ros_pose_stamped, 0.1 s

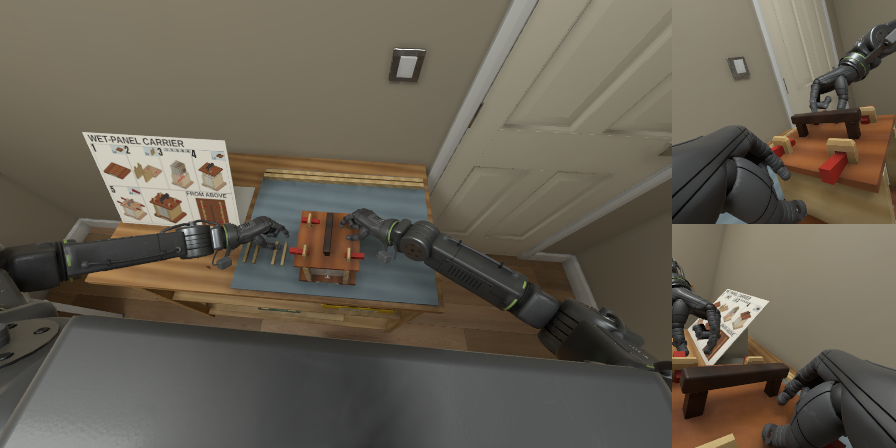R 431 7 163, 0 58 -82, 76 54 37, 12, tips 12 22 105, 13 57 106, 5 36 62, -9 34 55, -18 33 50. L 392 177 154, 0 -57 -82, -77 52 -37, 13, tips 13 -22 105, 13 -58 105, 5 -37 62, -8 -34 55, -18 -33 50. Base. Head 5 60. Camera 117 7 742, 50 4 -87, 9 -100 0
right_pose: {position: {x: 0.4305, y: 0.0066, z: 0.1634}, orientation: {x: -0.397, y: -0.867, z: -0.273, w: 0.128}}
right_gripper: {position: 0.0115}
right_thumb: {thumb_x: 0.0125, thumb_y: 0.0224, thumb_z: 0.1045}
right_index: {index_x: 0.0125, index_y: 0.0565, index_z: 0.1057}
right_middle: {middle_x: 0.0052, middle_y: 0.0364, middle_z: 0.0624}
right_ring: {ring_x: -0.0085, ring_y: 0.0339, ring_z: 0.0553}
right_little: {little_x: -0.0176, little_y: 0.0329, little_z: 0.0495}
left_pose: {position: {x: 0.3918, y: 0.1768, z: 0.1538}, orientation: {x: 0.407, y: -0.863, z: 0.272, w: 0.127}}
left_gripper: {position: 0.0127}
left_thumb: {thumb_x: 0.0127, thumb_y: -0.0218, thumb_z: 0.1049}
left_index: {index_x: 0.0126, index_y: -0.0578, index_z: 0.1053}
left_middle: {middle_x: 0.0053, middle_y: -0.0365, middle_z: 0.0622}
left_ring: {ring_x: -0.0080, ring_y: -0.0335, ring_z: 0.0554}
left_little: {little_x: -0.0179, little_y: -0.0326, little_z: 0.0498}
base: {forward: 0.0000, left: 0.0000, turn_left: 0.000}
head: {pan: 0.088, tilt: 1.046}

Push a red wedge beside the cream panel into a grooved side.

right_pose: {position: {x: 0.4301, y: 0.0071, z: 0.1567}, orientation: {x: -0.397, y: -0.867, z: -0.273, w: 0.127}}
right_gripper: {position: 0.0265}
right_thumb: {thumb_x: 0.0040, thumb_y: 0.0072, thumb_z: 0.1047}
right_index: {index_x: 0.0128, index_y: 0.0570, index_z: 0.1057}
right_middle: {middle_x: 0.0052, middle_y: 0.0365, middle_z: 0.0626}
right_ring: {ring_x: -0.0086, ring_y: 0.0339, ring_z: 0.0554}
right_little: {little_x: -0.0181, little_y: 0.0332, little_z: 0.0492}
left_pose: {position: {x: 0.3559, y: 0.1724, z: 0.1528}, orientation: {x: 0.405, y: -0.863, z: 0.273, w: 0.129}}
left_gripper: {position: 0.0124}
left_thumb: {thumb_x: 0.0128, thumb_y: -0.0219, thumb_z: 0.1049}
left_index: {index_x: 0.0126, index_y: -0.0567, index_z: 0.1051}
left_middle: {middle_x: 0.0052, middle_y: -0.0367, middle_z: 0.0624}
left_ring: {ring_x: -0.0081, ring_y: -0.0334, ring_z: 0.0554}
left_little: {little_x: -0.0173, little_y: -0.0325, little_z: 0.0492}
base: {forward: 0.0000, left: 0.0001, turn_left: 0.000}
